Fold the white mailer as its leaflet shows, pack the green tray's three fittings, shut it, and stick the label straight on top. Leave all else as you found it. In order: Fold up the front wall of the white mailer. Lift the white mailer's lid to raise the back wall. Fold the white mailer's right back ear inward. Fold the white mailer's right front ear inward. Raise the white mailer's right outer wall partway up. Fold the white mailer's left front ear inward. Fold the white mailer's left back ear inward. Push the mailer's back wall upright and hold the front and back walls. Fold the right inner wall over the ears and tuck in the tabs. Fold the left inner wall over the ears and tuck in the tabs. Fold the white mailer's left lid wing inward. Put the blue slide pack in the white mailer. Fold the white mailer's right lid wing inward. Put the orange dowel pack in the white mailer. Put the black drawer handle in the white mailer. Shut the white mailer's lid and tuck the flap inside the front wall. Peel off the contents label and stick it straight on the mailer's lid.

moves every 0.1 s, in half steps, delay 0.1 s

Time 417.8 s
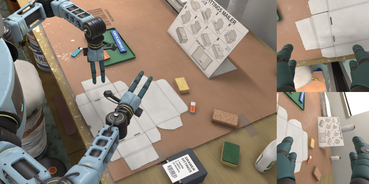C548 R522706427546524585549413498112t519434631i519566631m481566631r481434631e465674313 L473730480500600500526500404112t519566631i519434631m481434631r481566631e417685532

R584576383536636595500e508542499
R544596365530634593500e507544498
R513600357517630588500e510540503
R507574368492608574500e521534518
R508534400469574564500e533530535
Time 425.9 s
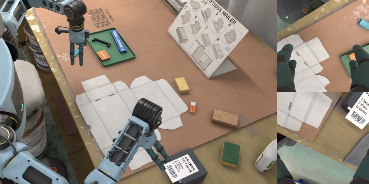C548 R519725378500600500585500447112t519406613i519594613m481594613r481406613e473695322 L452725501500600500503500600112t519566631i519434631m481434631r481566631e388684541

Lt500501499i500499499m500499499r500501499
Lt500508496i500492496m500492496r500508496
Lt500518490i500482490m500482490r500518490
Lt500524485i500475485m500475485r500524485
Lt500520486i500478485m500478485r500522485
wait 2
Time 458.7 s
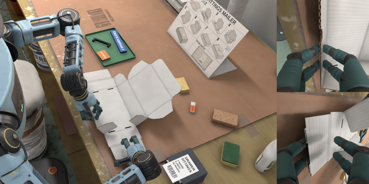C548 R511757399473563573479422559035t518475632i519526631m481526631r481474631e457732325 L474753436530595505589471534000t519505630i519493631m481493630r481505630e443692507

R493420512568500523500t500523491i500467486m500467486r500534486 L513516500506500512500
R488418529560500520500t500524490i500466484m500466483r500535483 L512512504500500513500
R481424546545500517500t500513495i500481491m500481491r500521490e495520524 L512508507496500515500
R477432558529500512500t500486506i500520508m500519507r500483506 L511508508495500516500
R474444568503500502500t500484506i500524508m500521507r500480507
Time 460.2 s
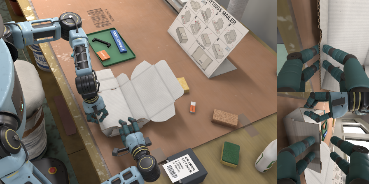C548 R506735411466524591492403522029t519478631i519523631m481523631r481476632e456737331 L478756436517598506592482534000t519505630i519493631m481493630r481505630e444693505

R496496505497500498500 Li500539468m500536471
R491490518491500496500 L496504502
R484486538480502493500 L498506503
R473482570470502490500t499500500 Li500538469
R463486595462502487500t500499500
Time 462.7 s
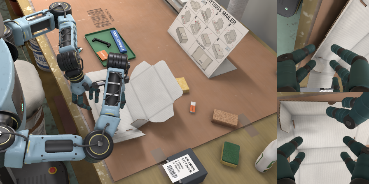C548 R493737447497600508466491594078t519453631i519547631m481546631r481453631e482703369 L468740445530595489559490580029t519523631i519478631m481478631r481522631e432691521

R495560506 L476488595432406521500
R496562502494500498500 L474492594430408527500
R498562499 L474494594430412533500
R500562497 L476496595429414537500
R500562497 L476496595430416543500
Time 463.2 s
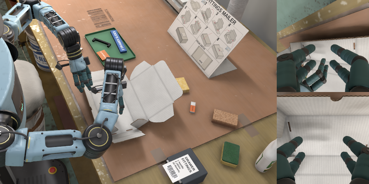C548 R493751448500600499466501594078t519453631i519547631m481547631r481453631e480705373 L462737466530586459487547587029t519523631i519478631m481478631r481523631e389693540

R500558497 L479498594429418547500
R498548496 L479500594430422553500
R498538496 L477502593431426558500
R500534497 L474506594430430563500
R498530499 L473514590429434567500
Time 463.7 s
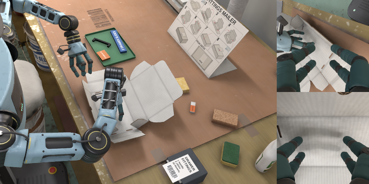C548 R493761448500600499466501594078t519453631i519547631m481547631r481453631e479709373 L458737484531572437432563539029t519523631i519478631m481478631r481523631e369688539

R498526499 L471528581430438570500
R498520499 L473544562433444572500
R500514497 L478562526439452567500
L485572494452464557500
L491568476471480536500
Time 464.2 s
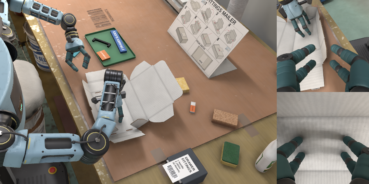C548 R493764448500600500466500594078t519453631i519547631m481547631r481453631e479711373 L452747497530549418405519476029t519523631i519478631m481478631r481523631e366688538

L494550475
Rm500501500 L496528482
hold
hold
R500514497
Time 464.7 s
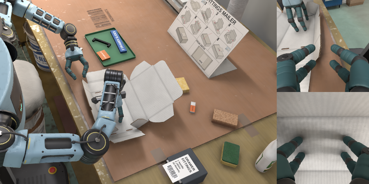C548 R493764448500600500466500594078t519453631i519547631m481547631r481453631e479711373 L451753494530547417405511472029t519523631i519478631m481478631r481523631e369690539

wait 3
L501500498
Rm500502500 L504500495
hold
hold
L501498498
Rr500500499
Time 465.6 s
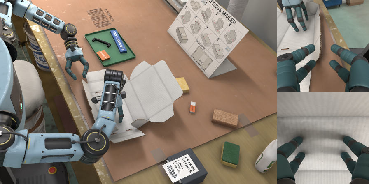C548 R493764448500600500466500594078t519453631i519547631m481547631r481453631e479711373 L452753493530547417405511472029t519523631i519478631m481478631r481523631e369690539

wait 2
L509504492
Rt500499500r500500501 L523514480
L534520468
L541524463
L551508476
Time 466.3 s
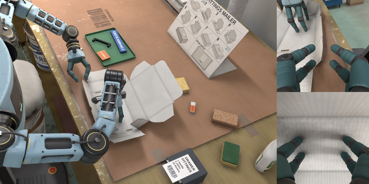C548 R493764448500600500466500594078t519453631i519547631m481547631r481453631e479711373 L455755491529547417405511472029t519523631i519478631m481478631r481523631e372692540

L565484497
L576466505497500498500e553516503
L578462496492500497500e557516501
L572468474488512496500e572520497
L562476451486528495500e593530490
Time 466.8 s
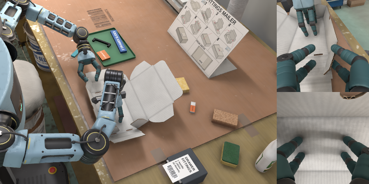C548 R493764448500600500466500594078t519453631i519547631m481547631r481453631e479711373 L469752488529544415404511473029t519523631i519478631m481478631r481523631e385698540

Rm500503500 L547486435486544495500
L529496424485550496500r500498500
Rt500499501 L512506424491550498500e593544467
L498512426498548499500
L485516436506540499500
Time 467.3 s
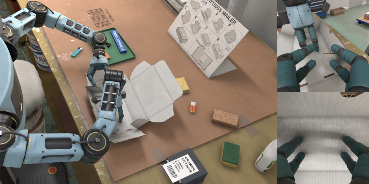C548 R493764448500600500466500594078t519453631i519547631m481547631r481453631e479711373 L476750475501536407401512503029t519523631i519478631m481478631r481522631e406706535

L480518447507534500500
L478516463506522499500r500500499
L482512477503512500500
L495502494500500500500r500501500
Rt500499500 L510492510500492500500
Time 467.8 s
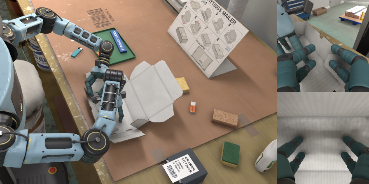C548 R493764448500600500466500594078t519453632i519547631m481547631r481453631e479711373 L472753466483539409403512523029t519523631i519478631m481478631r481520630e411708532

L510484543504480505500r500503501
Rm500503500 L501482581510468513500
L489482614514458521500r500503501
Ri500499500 L485484629516452525500
L500488630515448524500r500501500e432462524
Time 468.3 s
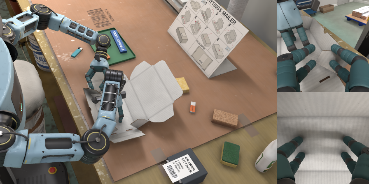C548 R493764448500600500466500594078t519453631i519547631m481547631r481453631e479711373 L473751477496542409400506507029t519523631i519478631m481478631r481522631e403704536

Rt500499499 L518492626512446524500r500499500e454468515
L547500613508446523500
L574506598503446522500
L598514579498444519500
Rt500501500 L613520560494444518500
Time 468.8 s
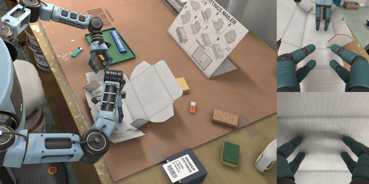C548 R493764448500600500466500594079t519452631i519547631m481547631r481453631e479711373 L479750503522550416406489469029t519523631i519478631m481478631r481522631e395699539

L614528526492444517500e547534481
L606536485489444514500e534542481
Rr500501500 L581538453486448512500e511544486
L553532437487458508500e496534492
L509510439489472504500
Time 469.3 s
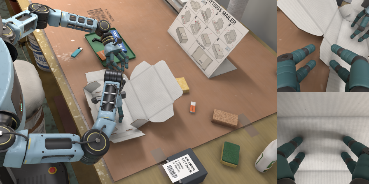C548 R493764448500600500466500594078t519453630i519547631m481547631r481453631e479711373 L502756507549549427429473435029t519523631i519478631m481478631r481522631e403707535

Rt500500501 L464482448494484501500
L443460452496492499500
L447450447492498497500
Ri500499501m500503501 L469454439488500493500
L490464430484500491500
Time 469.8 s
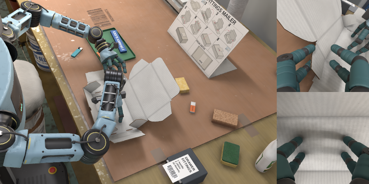C548 R493764448500600500466500594078t519453631i519547631m481547631r481453631e479711373 L496751496556545431436470429029t519523631i519478631m481476631r481522631e392703539

Rr500500501 L509480429484500491500m500502500
Rr500499500 L522496431488500493500m500502500
L531510439492492497500
L538520446500480500500m500503500
L540526457503472502500
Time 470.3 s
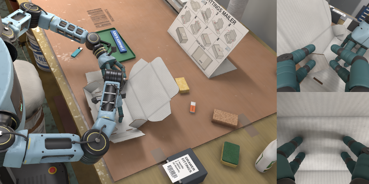C548 R493764448500600500466500594078t519453631i519547631m481547632r481453631e479711373 L499748483560536429437467430029t519523631i519478631m481477631r481522631e395707537

L537530471505470504500
Ri500499500m500503499 L529526482503478502500
L520518490m500499500
L506504499501498498500
Rm500503500 L489488504500506497500m500497500
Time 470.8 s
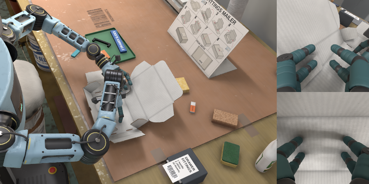C548 R493764448500600500466500594078t519453631i519547631m481547631r481453631e479711373 L505753478569539439449467420029t519523631i519478631m481480631r481522631e399707536

L478482516498508499500
L471486531i500499500m500496501r500501500
L471496546491508506500t500512500i500487500m500483500r500513500
Rm500502500r500501500 L473498552479512514500t500524500i500476500m500468499r500525500
L476496555462520524500t500534500i500466500m500453495r500534500e492532491
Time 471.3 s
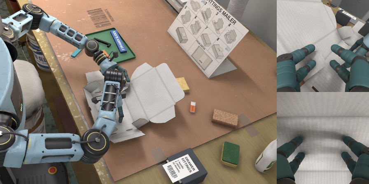C548 R493764448500600500466500594078t519453631i519547631m481548631r481453631e479711373 L501751484566538435446465424040t519529632i519472631m481471631r481528632e394707537

L481488556449526531500t500537497i500461497m500445486r500539497e512548481
L487478553441530535500t500538488i500460488m500460485r500540488e534560471
L494466548437532537500t500536482i500460481m500469483r500540481e557562461
Rm500501500 L499464537443530535500t500526484m500485489e571554456
L502468527453526529500i500483489m500492494e568542456
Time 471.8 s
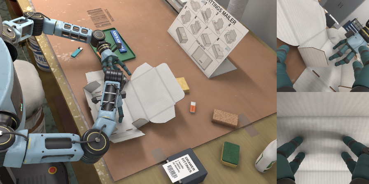C548 R493764448500600500466500594078t519453631i519547631m481548631r481453631e479711373 L497747495544521413446429456112t519586619i519416621m481410617r481584621e401718532

L504478515469518521500m500496497e553526467
hold
hold
Rr500500501 Lm500501500r500501499
hold
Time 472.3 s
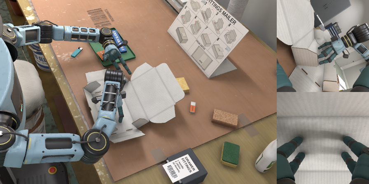C548 R493764448500600500466500594078t519453631i519547631m481548631r481453631e479711373 L497743498533509406452416475112t519595613i519405613m481405612r481594614e407722528

hold
L513500472498496503500e500514490
Rm500500501 L527502448497490508500e499528482
L537502428494486511500m500496497e500536477
L533502427497488508500e501532478
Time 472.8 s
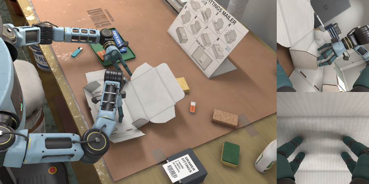C548 R493764448500600500466500594078t519453631i519547631m481548631r481453631e479711373 L499743494535509407453415475112t519595613i519405613m481410616r481594613e407723527

L499506442507504480500e494522488
L459514459522522451500
Rr500501500 L430526470530538427500i500504504
Rt500503500i500496500m500496500r500504500 L418536479534546418500i500505505m500499499
Rt500507500i500490500m500491500r500510500 L421548485537550415500i500507506
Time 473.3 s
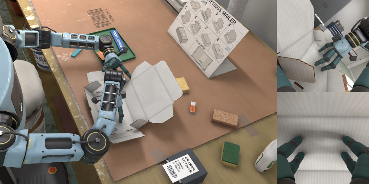C548 R493764448500600500466500594079t519452631i519547631m481547631r481452631e479711373 L495746483530511405433432470112t519595613i519402609m481406613r481594613e403728525

Rt500509500i500487500m500487500r500513500 L426556495541550413500i500507506
Ri500489500m500488500r500512500 L438566499545544414500i500505504
Rt500505500i500494500m500493500r500508500 L448572499551536423500
Rt500501500i500498500m500497500r500503500 L464558501563518453500
Rt500499501i500500501m500499501r500501501 L476540499574500485500i500501500e456454542
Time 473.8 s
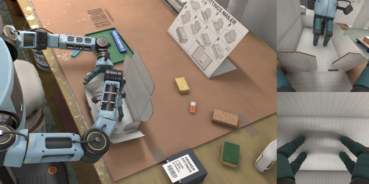C548 R493764449500600500466500594069t519457631i519542631m481543631r481457631e479711373 L483757483515527405403487481112t519595613i519408615m481405613r481594613e400730525

Ri500500501m500500501r500499501 L485526494574482508500
Rt500498501i500501501 L490516490564474515500i500502502m500501501r500499501
Ri500502500m500501500r500498500 L494508491542478514500t500497503i500505504m500505504r500496504
Rt500497500 L499500494t500496503i500507505m500506505r500495505
Rm500502500r500497500 L504490501509496504500m500506505r500495505
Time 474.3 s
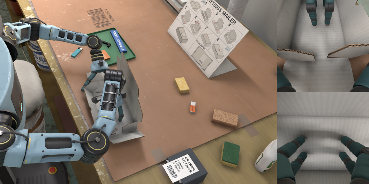C548 R493764448500600500466500594069t519457631i519543631m481543631r481458631e479711373 L480764483523566429405501469112t518595612i519407614m481406614r481593614e392720532

Ri500503500 L509484502503498502500t501495504i500507505r500496503
L509484502502496501500t501495504i500506505m500503503r500496503
L509482502i500506504m500503502r500497502
Ri500504500m500503500 L506484502i500504503r500498501
Rt500497500r500497500 L506488502
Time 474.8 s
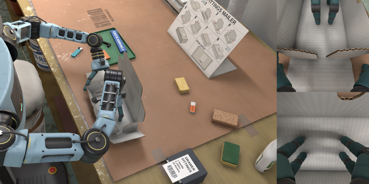C548 R493764448500600500465500594070t519456631i519542631m481543631r481457631e479711373 L481761484524569432406500467112t518591616i519414619m481413619r481587620e393719533

Lt501497502i500504502m500503501r500497501
Lm500503502r500497502
Lt501497503i500505503m500503502r500497502
Lt501496503i500505503m500504502r500496502
Li500505503
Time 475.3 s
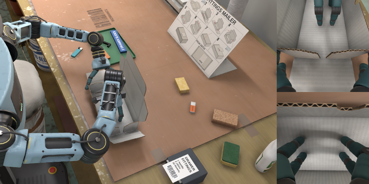C548 R493764448500600500465500594070t519456631i519542631m481543631r481457631e479711373 L482760485524569432406500467112t518588618i519416620m481417621r481583621e393719533

hold
Lt501497502i500506503m500501501
L500500497t501494503i500509504m500504502r500496502
L500504497
L498510496t500494503i500509504m500505502r500495502
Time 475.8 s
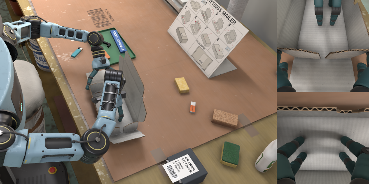C548 R493764448500600500465500594070t519456631i519542631m481543631r481457631e479711373 L482760485524569432406500467112t518584620i519420622m481421624r481579624e393719533

L498516496t500494503i500509505m500505502r500495502
L498518496t500493504i500510506m500506502r500494502
L498518496i500512506m500505502r500495502
Li500512507m500504502r500496502
hold
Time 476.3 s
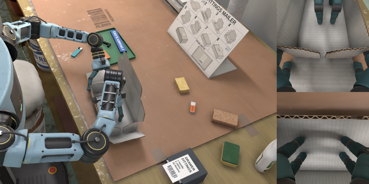C548 R493764448500600500465500594070t518456631i519542631m481543631r481456631e479711373 L482762485525569432406501466112t518580622i519421623m481428626r481572626e393720533

Li500512506r500496502
Lt500497502m500502501
Lm500503501r500495502
R501504496 L501508496i500510505
R501486496 L501508498
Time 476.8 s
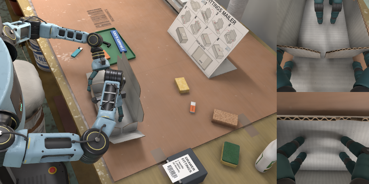C548 R493764448500600500465500594070t518456631i519542631m481543631r481456631e479711373 L482762485525569432406501466112t519580622i519422623m481429627r481571627e393720533

R498448499t500509500i500486500m500487500r500512500 Lt500494504i500511506m500506503r500492504
R498400503t500522498i500469496m500470496r500530496 Lt500493504m500506503r500490504
R497366500t500531494i500455487m500456488r500544488e514440508 Lt500492505m500506504r500489505
R500352493t500502500i500499500m500499500r500501500e516422505 Lt500492504i500511505m500507503r500489504
R510358467504500501500t500495502i500512503m500510503r500490503e522408474
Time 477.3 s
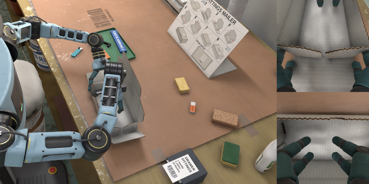C548 R493748448500600500466500594017t519479628i519512626m481513626r481486627e481702374 L482762486525569432406500466112t519578624i519423625m481431629r481570628e393719533

R523376432509500504500t500491503r500483505e521418428
R538406396523500510500i500509502e517448378
R548434371536500515500
R552458354550502517500
R554476348556502519500m500501500
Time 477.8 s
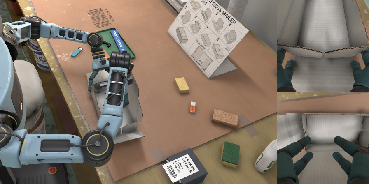C548 R498727435497599511466488593044t518470631i519529631m481529631r481471631e484693356 L482762486525569432406500466112t519577624i519424625m481432629r481569628e393720533

R556490347557500521500
R556502347559500522500
R554524353557500521500
R550552365557502521500
R538588396557502521500
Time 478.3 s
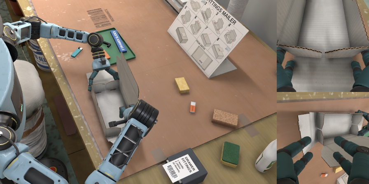C548 R509724404482584551471446579044t518470631i519530631m481530631r481470631e472701321 L482762486525569432406500466112t519577624i519424625m481432629r481569628e393720533

R524620438557502521500
R509638474556502519500
R500640500551502516500
R490612523546502515500
R482568547545502514500
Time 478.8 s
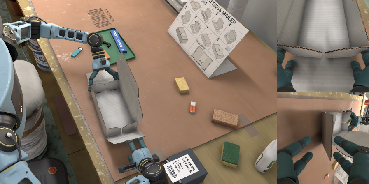C548 R514750392472550582484413547044t518470631i519530631m481530631r481470631e461717315 L482762486525569432406500466112t519577624i519424625m481432629r481569628e393720533

R475528566534500511500t500496500i500504500m500504500r500496500
R474500578516500505500e502522521
R472488584512500504500t500493500i500508500m500508500r500492500e504516521
R468484589526500509500m500506500e501530531
R467484590530500510500t500490500i500511500m500512500r500490500e498538536
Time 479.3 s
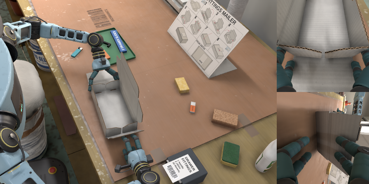C548 R509754407469531590490405529054t518464631i519535631m481535631r481465631e461725321 L482762485525569432406500466112t519577624i519424625m481432629r481569628e393720533

R468482589518500506500m500512500r500492500e503524530
R475482576492500497500t500495500i500507500r500495500e512500517
R479488557467500487500i500505500m500508500
R483496540450500483500t500502500i500495500m500496500r500504500 Li500511506m500505502r500494503
R483506540440500480500t500507499i500484500m500484500r500511499 Lt501490506i500516508m500503502r500497502
